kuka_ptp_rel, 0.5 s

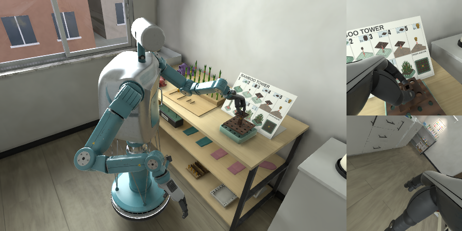R joints -30 41 35 129 29 -74 41, 324 -502 58, -1 -1 -100, 82 -58 0, 96, tips 15 -12 123, 21 106 124, 4 106 125. L joints 55 10 -39 90 1 -90 93, 649 107 164, 38 -36 -85, -68 -73 0, 7, tips 16 -31 124, 16 -61 125, 7 -45 64. Torso joints 296. Base. Camera 372 -1024 879, -10 81 -57, 99 14 2

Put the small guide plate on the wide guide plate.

L: PTP_REL {A1 -1.19, A2 -0.03, A3 -0.32, A4 -0.80, A5 -0.77, A6 1.68, A7 0.52}
L: GRIP(0.0)
